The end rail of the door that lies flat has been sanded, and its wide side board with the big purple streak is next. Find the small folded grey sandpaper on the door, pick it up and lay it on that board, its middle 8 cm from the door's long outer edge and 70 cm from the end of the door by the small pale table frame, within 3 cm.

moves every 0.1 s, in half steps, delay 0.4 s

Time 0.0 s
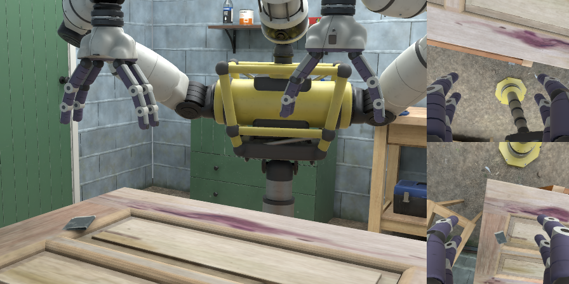C510 R433544588500600500595500468201t529383735i529616735m471616735r471384735e388481695 L579536576500600500405500532202t529617735i529383735m471383735r471617735e685471624

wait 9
Rt500501500i500499500m500499500r500501500 L502500501
R499500497t500512500i500488500m500488500r500512500 L506500506
R499500494497498501500 L512500515
R498498489494498501500t500510499i500489499m500489499r500511499 L521500526
R496498483493496500500t500506499i500490499m500490499r500510499 L530500538
R494498480490496501500t500505500i500489500m500489500r500511500 L539498547
R493500478488496500500t500506500i500488500m500488500r500512500 L545498556e556496527
R494500480488496500500t500508500i500488500m500488500r500512500 L551498562e559496531
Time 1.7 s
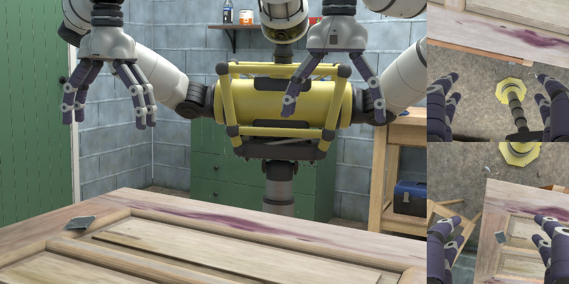C510 R433544588500600499595500468186t529394735i529606735m471606735r471394735e388481695 L580536577500600500405500532202t529617735i529383735m471383735r471617735e687471625

R494502480489494502500t500508500i500488500m500488500r500512500 L554500564e561500530
R496504476489494502500t500508500i500488500m500488500r500512500 L554500564e560502529
R496504476489496502500t500508500i500488500m500488500r500512500 L554500564e557504530
R494506477487496501500t500509500i500488500m500488500r500512500 L554498564
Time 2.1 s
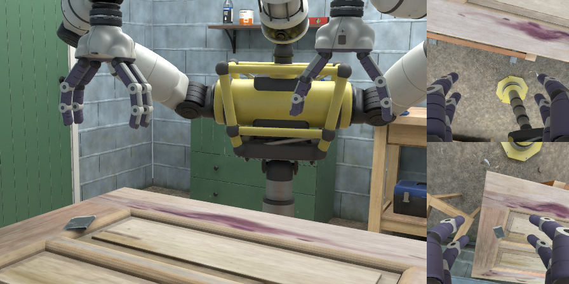C510 R432544583500600493596498471166t529401735i529593735m471593735r471407735e387482696 L588536587499600499405500532202t529617735i529383735m471383735r471617735e697470629

R493508478488496500500t500510500i500488500m500488500r500512500 L550500559
R494510477488496500500t500510500i500488500m500488500r500512500 L541500551
R494512477489496502500t500510500i500488500m500488500r500512500 L535500542
R494514480489494502500t500510500i500488500m500488500r500512500 L525500531e521500516
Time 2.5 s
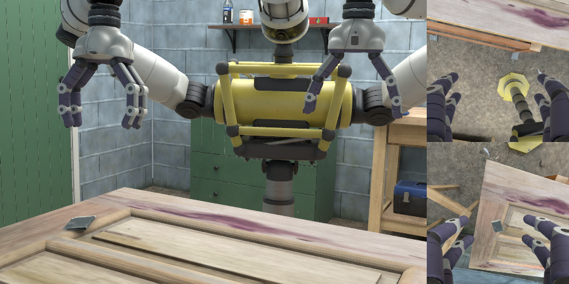C510 R431545578499599485597497475140t529412734i529578734m471578734r471422734e385483697 L599536600499600498405500532202t529617735i529383735m471383735r471617735e711470636

R495516478487494501500t500510500i500488500m500488500r500512500 L516500520
R493518478487496501500t500512500i500488498m500488498r500512498 L506498509
R493520478489496502500t500512500i500488491m500488491r500512491
R495520478489496502500t500512500i500489485m500489485r500511485
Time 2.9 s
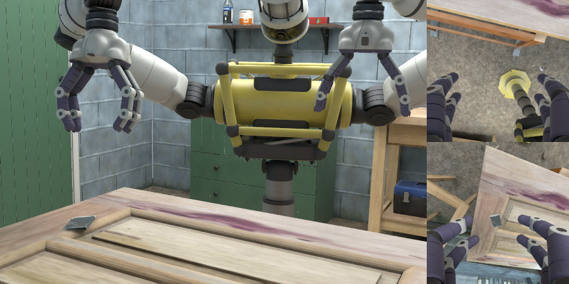C510 R429547573499597478598496479113t529425734i529563734m471563734r471437734e383485698 L608536611499600498405500532202t529617735i529383735m471383735r471617735e722473642

R494524480489496502500t500512500i500495490m500495490r500505490
R493526481490496501500t500512493i500496490m500496490r500504490
R496528481490496501500t500512485i500497493m500497493r500503493
R494526480490496501500t500508488i500498495m500498495r500502495
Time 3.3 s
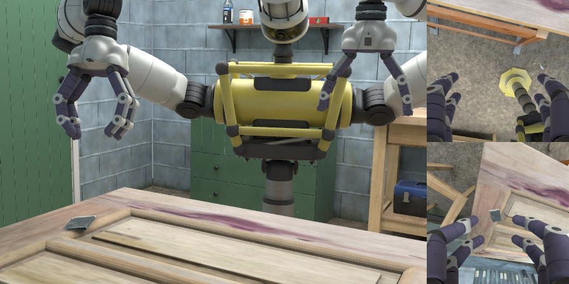C510 R428550568498595470598496483082t529439734i529548731m471548731r471452731e381488699 L611536614499600499405500532202t529617735i529383735m471383735r471617735e724472644

R495526482489496502500t500504490e488512511
R496528483489496502500t500502494e488512511
R495528485490496501500t500501500i500498499m500498499r500502499e487516508
R495532485492496502500t500502504i500493498m500493498r500507498
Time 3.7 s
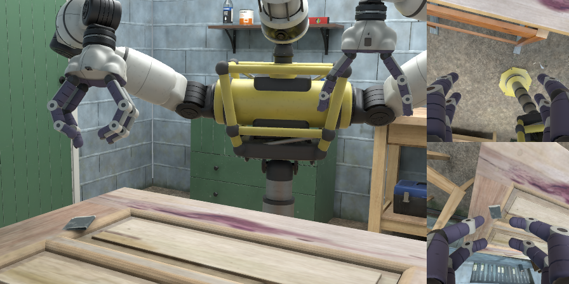C510 R427555563498593464599497486057t529456727i529539716m471539716r471461716e379491700 L611536614500600500405500532202t529617735i529383735m471383735r471617735e723472643

R495532485492496502500t500500499i500501500m500501500r500499500
R497530486493498500500i500502501m500502501r500498501
R494528487493498500500i500504501m500504501r500496501
R496530488492496502500t500500497
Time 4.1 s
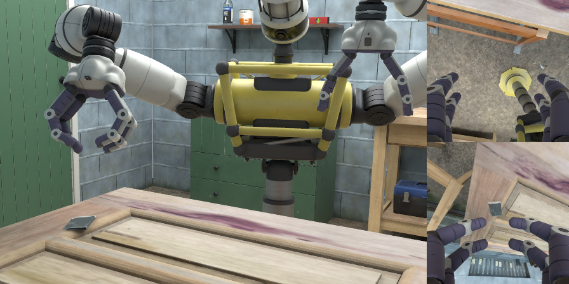C510 R426561559498590457599497489052t529461717i529539715m471539715r471461715e377494701 L611536614500600500405500532202t529617735i529383735m471383735r471617735e723472643

R497530486492496502500
R496530488492498502500
R496530488493498500500
R498532489493498500500t500500501e493512503
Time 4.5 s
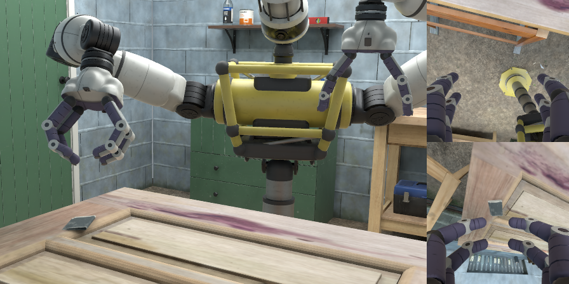C510 R425568555498588453600498491052t529461716i529538715m471538715r471462715e375498701 L611536614500600500405500532202t529617735i529383735m471383735r471617735e723472643

R498530489494498501500e496508502
R497526491494498501500
R497522493494498501500
R499516494
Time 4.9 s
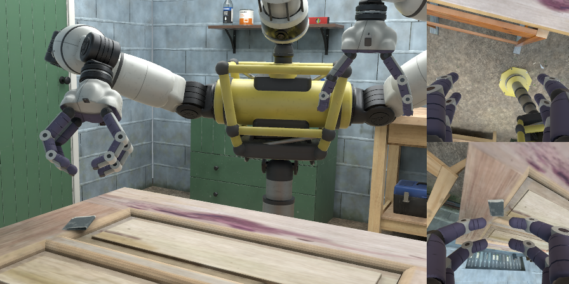C510 R424574552498585448600499494052t529461714i529539715m471539715r471461715e373502701 L611536614500600500405500532202t529617735i529383735m471383735r471617735e723472643

R499510497
hold
hold
R500500500
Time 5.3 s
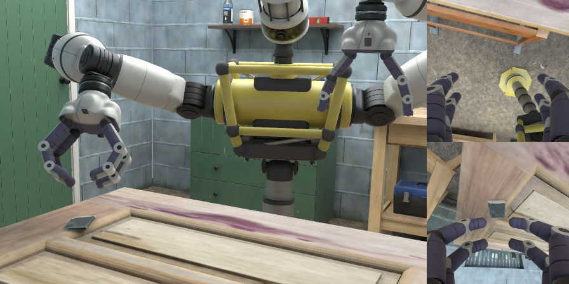C510 R423580550497583445600500495052t529461715i529539715m471539715r471461715e372504701 L611536614500600500405500532202t529617735i529383735m471383735r471617735e723472643

hold
R501502498
R500510486
R499518473
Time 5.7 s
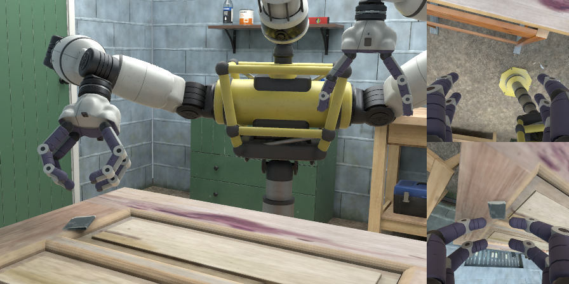C510 R423581550498583444600500495052t529461715i529539715m471539715r471461715e372504701 L611536614500600500405500532202t529617735i529383735m471383735r471617735e723472643

R499532461500498500500
R500540457
R501544462e512510470
R501542472e509508479
R498538484e502512489 L502500501
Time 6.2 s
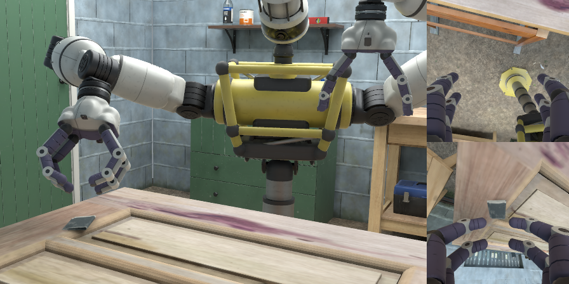C510 R423583547498583445600500496052t529461715i529539715m471539715r471461715e373505699 L611536614500600500405500532202t529617735i529383735m471383735r471617735e723472643

R499536494e498514496
R500530500e496508502
R502520501
R499514502 L500500500
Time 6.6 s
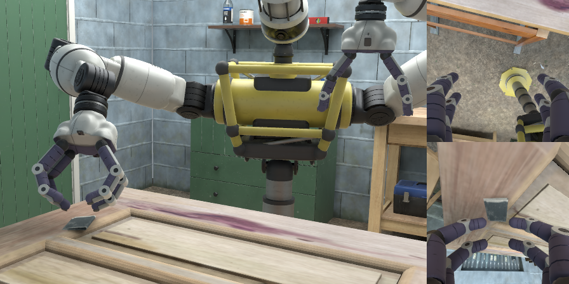C510 R423592539498583445600500496052t529461715i529539715m471539715r471461715e376507692 L611536614500600500405500532202t529617735i529383735m471383735r471617735e723472643

R500512500
hold
hold
R500510500499500497500t500505497i500494496m500494496r500506496
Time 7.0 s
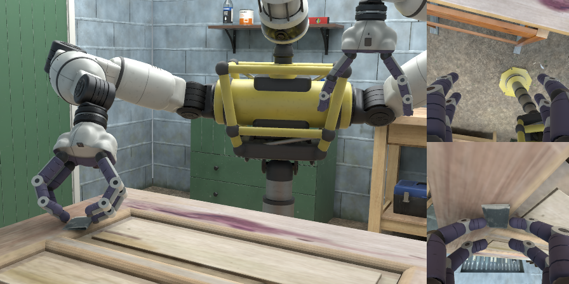C510 R423598538498583444600500496052t529461715i529539715m471539715r471461715e376509691 L611536614500600500405500532202t529617735i529383735m471383735r471617735e723472643

Rt500511497i500488496m500488496r500512496
R502508501
R502504501
Rt500503499i500496499m500496499r500504499
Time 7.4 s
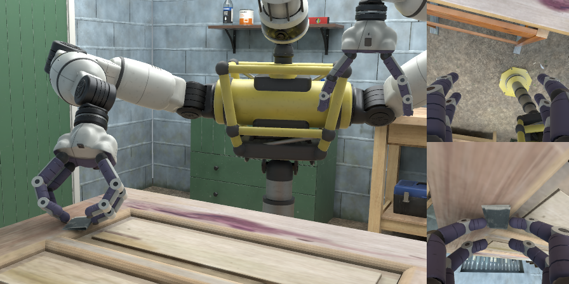C510 R423599538497583444600501496051t529462714i529539715m471539715r471461715e376509690 L611536614500600500405500532202t529617735i529383735m471383735r471617735e723472643

Rt500504499i500498499m500498499r500501499
Rt500506499i500496498m500496498r500504498
Rt500505499i500495498m500496498r500504498
R500500500t500502499i500497498m500499499r500502499
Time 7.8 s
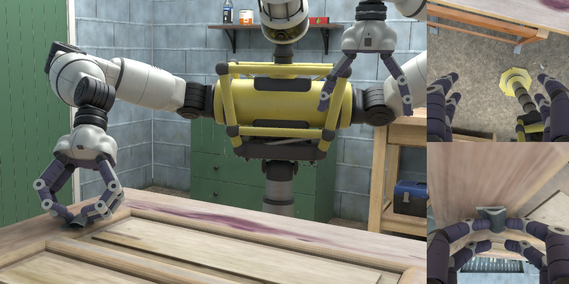C510 R423599538498583444600500497031t529472711i529528711m471528711r471472711e376510690 L611536614500600500405500532202t529617735i529383735m471383735r471617735e723473643

Ri500499500m500501500r500499500
Rt500499501i500502501m500503502r500497502
hold
hold
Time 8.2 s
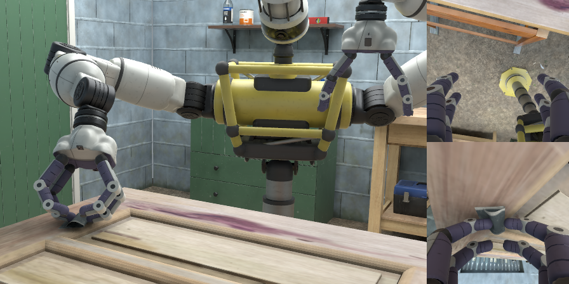C510 R423600538499583444600499496023t529477710i529526710m471524709r471476709e376510691 L611536614500600500405500532202t529617735i529383735m471383735r471617735e723473643

R500496500
R500490500
R500480500
R500474500
R500466500
R500464500
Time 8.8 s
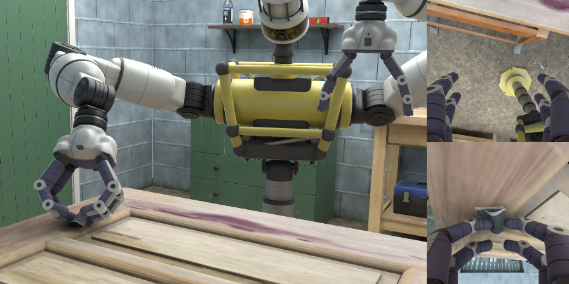C510 R423599538499583444600499496024t529477710i529527710m471526711r471474711e375510691 L611536614500600500405500532202t529617735i529383735m471383735r471617735e723473643

R500466500
R500474500
R498486499
hold
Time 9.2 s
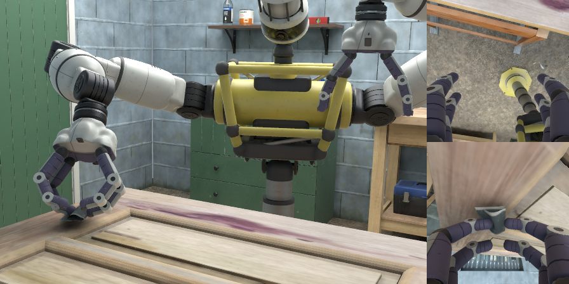C510 R423594538499583444600499496024t529477710i529527710m471526711r471474711e375509692 L611536614500600500405500532202t529617735i529383735m471383735r471617735e723473643

R500500500
hold
R503498499e505492496
R513496499e509486494
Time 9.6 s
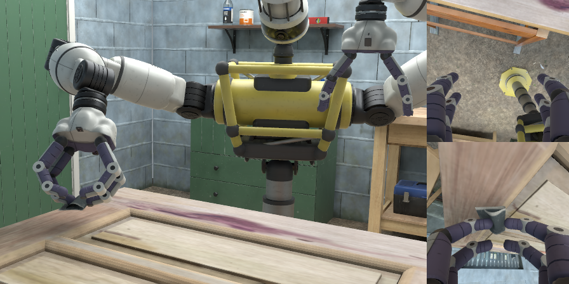C510 R423588538499583444600499496024t529477710i529527710m471526711r471474711e376507692 L611536614500600500405500532202t529617735i529383735m471383735r471617735e723473643

R528492497
R554490494
R576486492
R595484490
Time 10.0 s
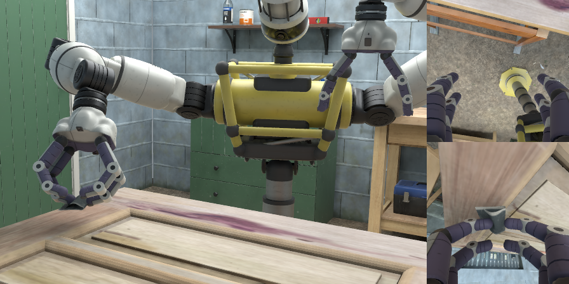C510 R423588538499583444600499496024t529477710i529527710m471526711r471474711e376507692 L611536614500600500405500532202t529617735i529383735m471383735r471617735e723472643

R605482489e549464453
R605486489
R607488489
R609492490
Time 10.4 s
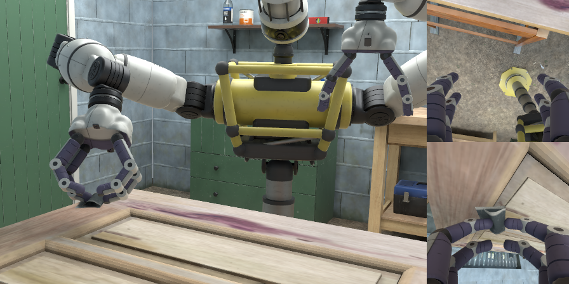C510 R436586537499583444600499496024t529477710i529527710m471526711r471474711e380504688 L611536614500600500405500532202t529617735i529383735m471383735r471617735e723472643

R609492490e560474451
R609492490
R609490490
R609496490i500499500
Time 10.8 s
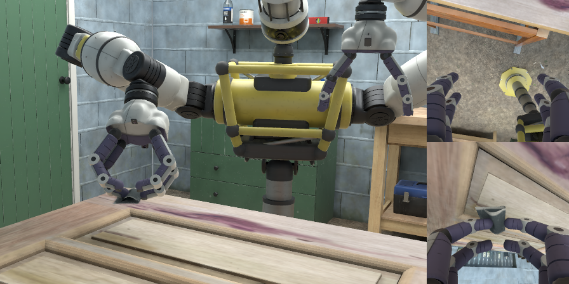C510 R459583534498583444600500496024t529477710i529527710m471526711r471474711e391497677 L611536614500600500405500532202t529617735i529383735m471383735r471617735e723472643

R610496488e574482453
R607496489e576480456
R609496490
R609500490
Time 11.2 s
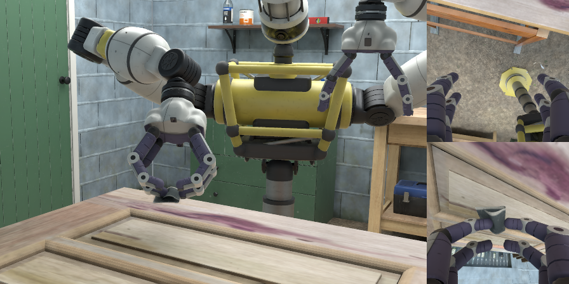C510 R482581532498583444600500496024t529477710i529527710m471526711r471474711e404492666 L611536614500600500405500532202t529617735i529383735m471383735r471617735e723472643

R607502489
R610500488e586494460
R606502490e588492464
R611506491
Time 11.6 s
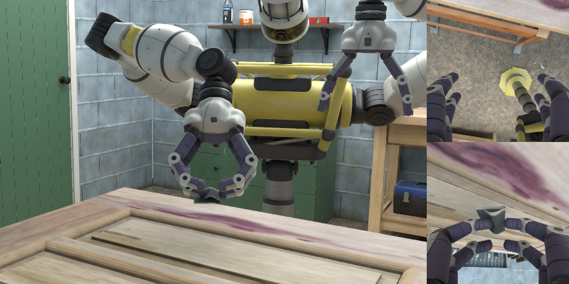C510 R505581529498583445600500496024t529476711i529526710m471526711r471474711e420489656 L611536614500600500405500532202t529617735i529383735m471383735r471617735e723472643

R609508490
R607510489
R607510489
R609516490e597512475
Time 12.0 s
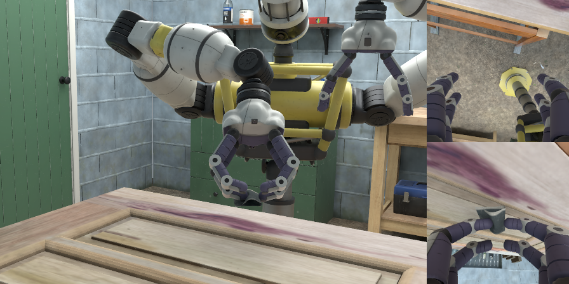C510 R529581527498583445600500496024t529476711i529526710m471526711r471474711e438488647 L611536614500600500405500532202t529617735i529383735m471383735r471617735e723472643

R605522489497500501500
R600526489
R590530490
R569538493
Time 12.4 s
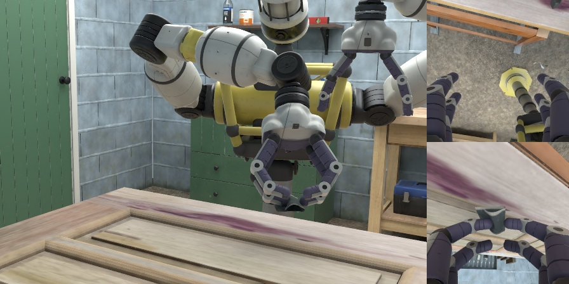C510 R552583525498584445600500496024t529476711i529526710m471526711r471474711e458491640 L611536614500600500405500532202t529617735i529383735m471383735r471617735e723472643

R551542495
R529540495
R512536496
R501526498
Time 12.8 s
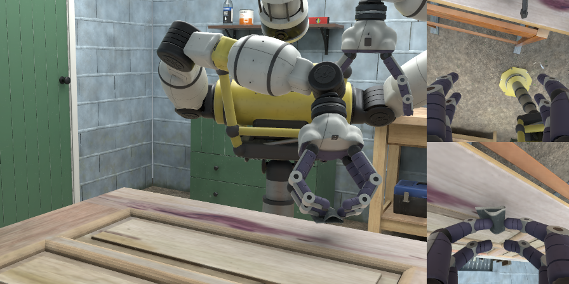C510 R573590522497584446600501495024t529476711i529526710m471526711r471474711e479496636 L611536614500600500405500532202t529617735i529383735m471383735r471617735e723472643

R499516502
hold
R498502499
hold
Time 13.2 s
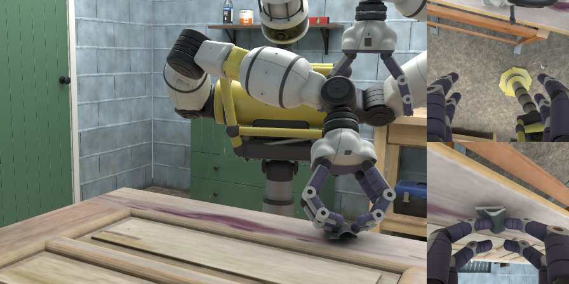C510 R578598521497583445600500495024t529476711i529526710m471526711r471474711e486502633 L611536614500600500405500532202t529617735i529383735m471383735r471617735e723473643

hold
R502498501
R501494503t500499500i500501500m500501500r500499500
R500488507t500492504i500511508m500511508r500489508
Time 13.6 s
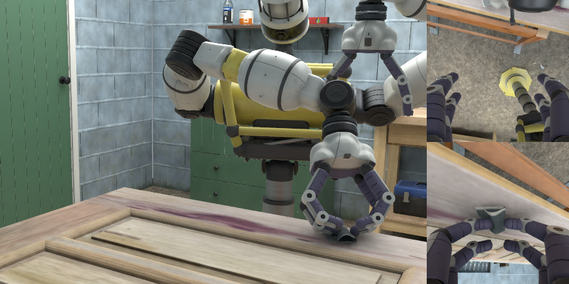C510 R578599522498583444600500496024t529476711i529526710m471526711r471474711e485502633 L611536614500600500405500532202t529617735i529383735m471383735r471617735e723473643

R500482512t500492505i500505500m500505500r500495500
R501478513t500488505i500514511m500515511r500486511
R501476510t500492503i500505499m500506499r500494499
R499472509t500489513i500510517m500510517r500490517
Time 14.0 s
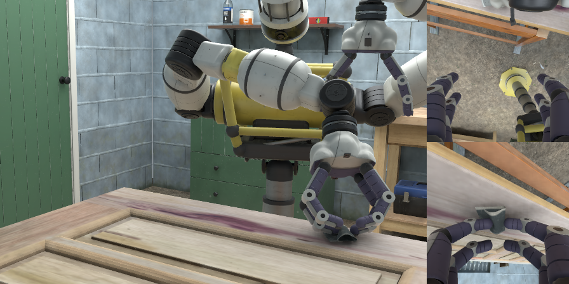C510 R578598522498583444600500496026t529476711i529527711m471527711r471473711e485502633 L611536614500600500405500532202t529617735i529383735m471383735r471617735e723473643

R500468512t500494512i500502501m500502501r500498501
R500460519t500490514i500505511m500505511r500495511e497470512
R501452527t500499501i500498494m500498494r500502494
R502442537t500493505i500510510m500510510r500489510
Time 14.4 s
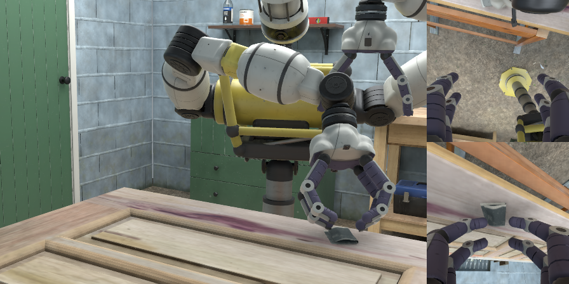C510 R579594524498583444600500496051t529462717i529539718m471539718r471461718e484499634 L611536614500600500405500532202t529617735i529383735m471383735r471617735e723473643

R503442547t501500500i500505507m500505507r500495507
R502444552t500493503i500511508m500511508r500489508
R501450550t500493501i500506502r500495502
R501462539t500492502i500506501m500506501r500494501
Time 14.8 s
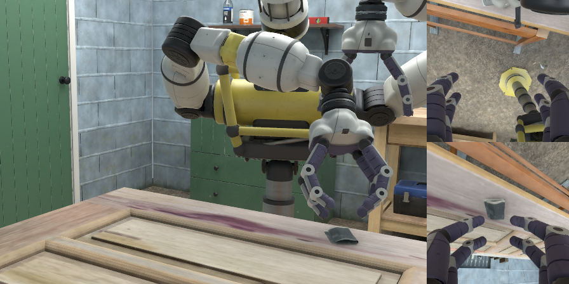C510 R579584529498583444600500496062t529455730i529542725m471542725r471458725e482493637 L611536614500600500405500532202t529617735i529383735m471383735r471617735e723473643

R501476527
R501490513r500498500
hold
R500500500
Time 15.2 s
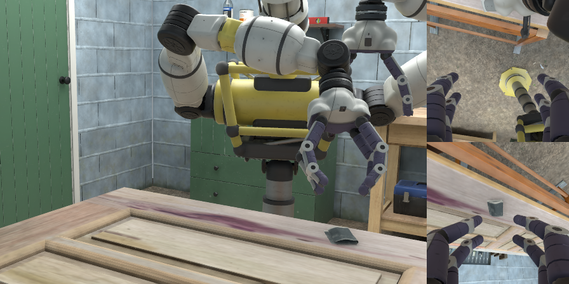C510 R579573540498582443600499496082t530446734i529554734m471554734r471446734e478484642 L611536614500600500405500532202t529617735i529383735m471383735r471617735e723473643

hold
hold
hold
hold
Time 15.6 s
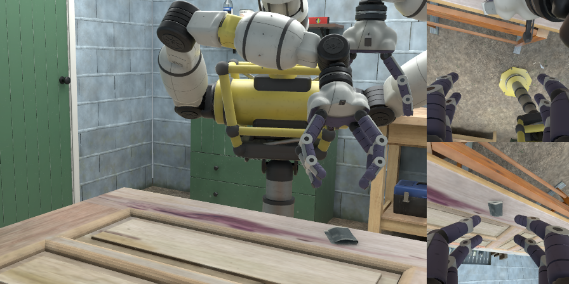C510 R579570542498583444600500496087t530444735i529556735m471556735r471443735e478481643 L611536614500600500405500532202t529617735i529383735m471383735r471617735e723473643

hold
hold
hold
hold
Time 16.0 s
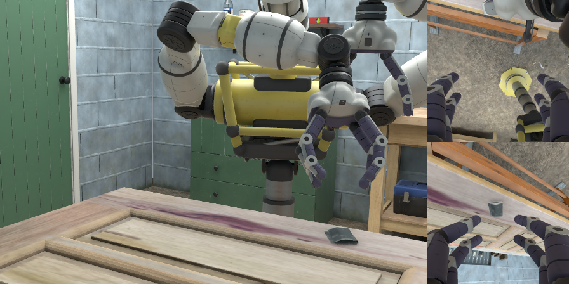C510 R579570542498583444600500496087t530444735i529556735m471556735r471443735e478482643 L611536614500600500405500532202t529617735i529383735m471383735r471617735e723473643

hold
hold
hold
hold
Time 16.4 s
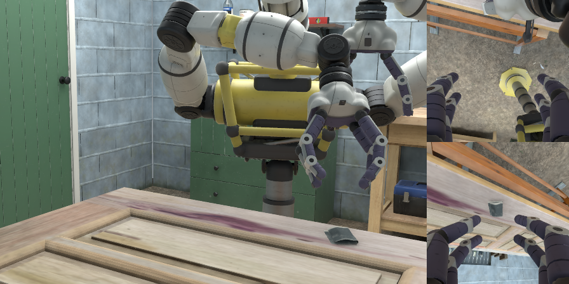C510 R579570542498583444600500496087t530444735i529556735m471556735r471443735e478482643 L611536614500600500405500532202t529617735i529383735m471383735r471617735e723473643

done
